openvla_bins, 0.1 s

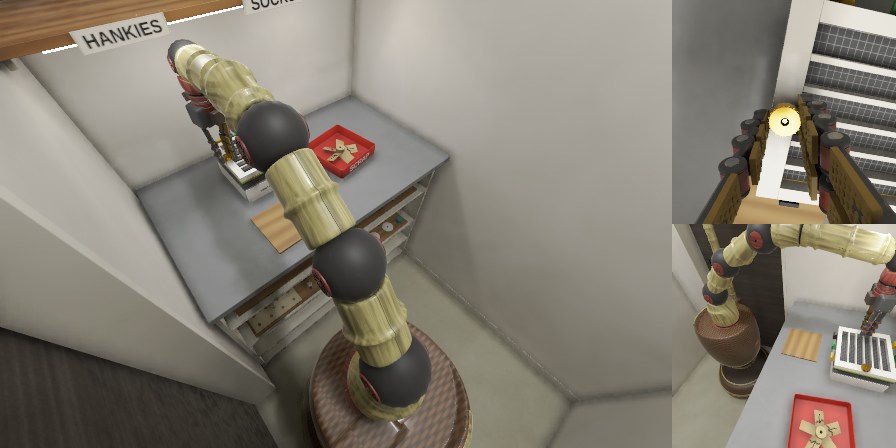R -348 -220 871, -1 59 81, 58 -65 48, 25. Base. Camera 1512, 0 -60 -80

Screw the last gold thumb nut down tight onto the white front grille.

128 128 128 128 127 127 78 128 128 128
